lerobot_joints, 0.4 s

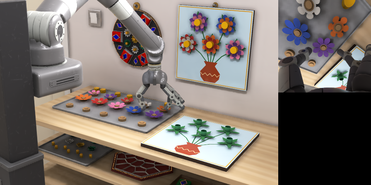R joints -28 66 -35 90 39 46 6, 651 25 861, 2 -2 -100, 66 -75 3, 83, tips 0 -54 176, 30 125 156, 0 52 178, -30 122 159. Torso joints 903. Base. Camera -680 -1134 1527, 69 65 -32, 69 -72 1
{"j1.pos": -27.9, "j2.pos": 65.7, "j3.pos": -34.7, "j4.pos": 90.4, "j5.pos": 39.0, "j6.pos": 46.1, "j7.pos": 5.8, "grip.pos": 55, "thumb_x.pos": 0.0, "thumb_y.pos": -53.8, "thumb_z.pos": 175.9, "index_x.pos": 30.3, "index_y.pos": 125.1, "index_z.pos": 156.4, "middle_x.pos": 0.0, "middle_y.pos": 52.5, "middle_z.pos": 177.7, "ring_x.pos": -30.3, "ring_y.pos": 122.2, "ring_z.pos": 159.3, "t1.pos": 902.9, "forward.pos": 0.0, "left.pos": 0.0, "turn_left.pos": 0.0}

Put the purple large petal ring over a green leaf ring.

{"j1.pos": -27.4, "j2.pos": 65.5, "j3.pos": -34.1, "j4.pos": 90.8, "j5.pos": 39.5, "j6.pos": 45.5, "j7.pos": 4.9, "grip.pos": 55, "thumb_x.pos": 0.0, "thumb_y.pos": -54.2, "thumb_z.pos": 175.9, "index_x.pos": 30.3, "index_y.pos": 125.9, "index_z.pos": 156.4, "middle_x.pos": 0.0, "middle_y.pos": 52.7, "middle_z.pos": 177.6, "ring_x.pos": -30.3, "ring_y.pos": 124.4, "ring_z.pos": 157.2, "t1.pos": 902.9, "forward.pos": 0.0, "left.pos": 0.0, "turn_left.pos": 0.0}
